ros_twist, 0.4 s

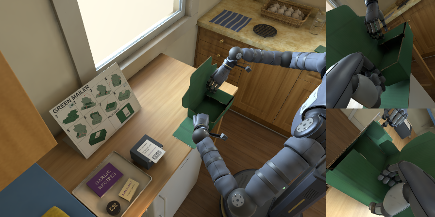R 544 -101 978, 19 -4 -98, 6 100 -3, 53, tips 15 13 124, 21 81 125, 4 81 125, -13 82 122, -28 84 109. L 480 158 955, 16 -35 -92, -41 83 -38, 0, tips 22 -44 81, 17 -52 124, 6 -43 74, -10 -40 66, -23 -39 59. Base. Camera 210 882 1957, 38 -53 -76, -81 -58 0

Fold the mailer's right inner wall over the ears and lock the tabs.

right_twist: {linear: {x: 0.000, y: 0.000, z: 0.000}, angular: {x: 0.00, y: 0.00, z: 0.00}}
right_gripper: {position: 0.056}
right_thumb: {thumb_x: 0.000, thumb_y: 0.000, thumb_z: 0.000}
right_index: {index_x: 0.000, index_y: 0.000, index_z: 0.000}
right_middle: {middle_x: 0.000, middle_y: 0.000, middle_z: 0.000}
right_ring: {ring_x: 0.000, ring_y: 0.000, ring_z: 0.000}
right_little: {little_x: 0.000, little_y: 0.000, little_z: 0.000}
left_twist: {linear: {x: 0.040, y: -0.084, z: -0.015}, angular: {x: 0.05, y: 0.14, z: -0.27}}
left_gripper: {position: 0.000}
left_thumb: {thumb_x: 0.000, thumb_y: 0.000, thumb_z: 0.000}
left_index: {index_x: 0.000, index_y: 0.000, index_z: 0.000}
left_middle: {middle_x: 0.000, middle_y: 0.000, middle_z: 0.000}
left_ring: {ring_x: 0.000, ring_y: 0.000, ring_z: 0.000}
left_little: {little_x: 0.000, little_y: 0.000, little_z: 0.000}
cmd_vel: {linear: {x: 0.000, y: 0.000}, angular: {z: 0.000}}
